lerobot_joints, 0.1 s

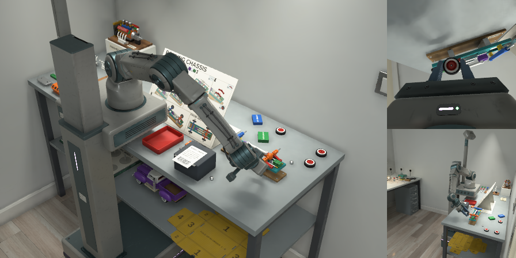R joints 107 65 24 79 28 57 -105, 195 -567 74, 71 17 -68, 2 97 26, 42. Torso joints 579. Base. Camera -930 -1278 1134, 61 56 -57, 68 -74 0
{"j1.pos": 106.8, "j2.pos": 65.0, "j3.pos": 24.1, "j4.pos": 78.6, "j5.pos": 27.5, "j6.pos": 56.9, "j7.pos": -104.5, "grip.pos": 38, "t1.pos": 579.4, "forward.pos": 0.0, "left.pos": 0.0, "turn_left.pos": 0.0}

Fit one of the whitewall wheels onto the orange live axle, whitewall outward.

{"j1.pos": 106.1, "j2.pos": 65.2, "j3.pos": 24.2, "j4.pos": 78.4, "j5.pos": 27.7, "j6.pos": 56.4, "j7.pos": -104.0, "grip.pos": 29, "t1.pos": 579.3, "forward.pos": 0.1, "left.pos": 0.0, "turn_left.pos": 0.0}
